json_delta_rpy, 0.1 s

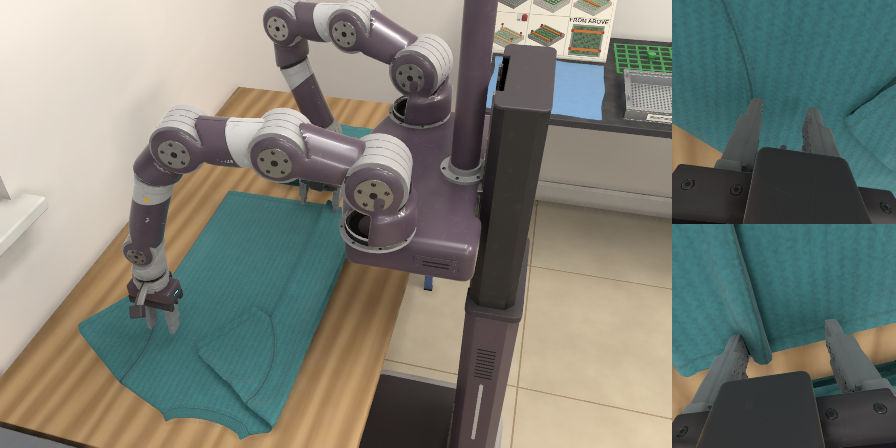R 321 -249 28, 13 -4 -99, 99 0 13, 75. L 512 243 52, 5 0 -100, -100 1 -5, 40. Base. Camera -136 1018 1090, 24 -73 -65, -96 -28 -4

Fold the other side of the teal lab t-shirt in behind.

{"right": {"position": {"x": 12.9, "y": 0.5, "z": -0.1}, "rotation": {"roll": 0.3, "pitch": 0.5, "yaw": -0.3}}, "left": {"position": {"x": 5.3, "y": 0.8, "z": -0.2}, "rotation": {"roll": -0.2, "pitch": 0.4, "yaw": 0.0}}}
